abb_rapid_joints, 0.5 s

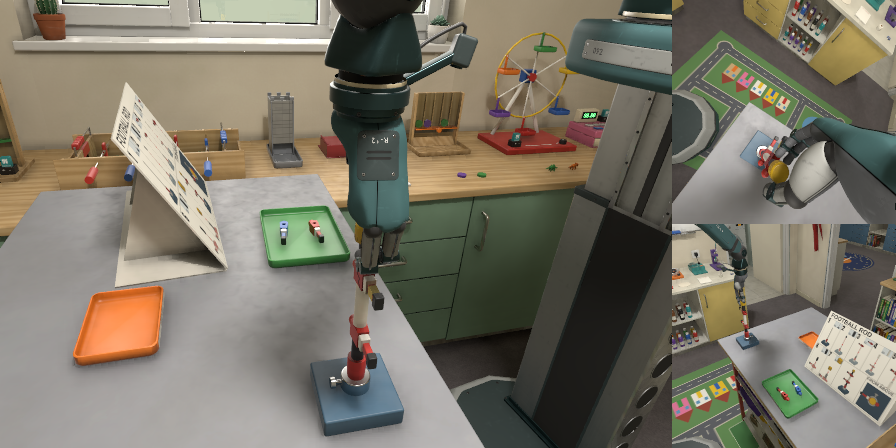R joints -13 55 80 45 -57, 597 100 1055, -21 -57 -80, 27 75 -60, 37, tips 15 20 124, 24 73 125, 6 73 126. Torso joints 866. Base. Camera 809 459 1282, -39 -79 -47, -91 42 4
MoveAbsJ [-12.7,55.4,79.7,45.1,-57.4], vmax, fine, tool0;
g_MoveTo 37.5;
Set_thumb [15.0,20.4,124.3];
Set_index [24.4,72.6,125.1];
Set_middle [6.1,73.1,125.5];
Set_torso [866.4];
Set_base [0.0,0.0,0.0];

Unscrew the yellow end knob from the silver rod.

MoveAbsJ [-8.3,55.7,79.0,45.4,5.1], vmax, fine, tool0;
g_MoveTo 38.0;
Set_thumb [15.1,19.8,124.3];
Set_index [24.3,73.3,125.2];
Set_middle [6.0,73.6,125.4];
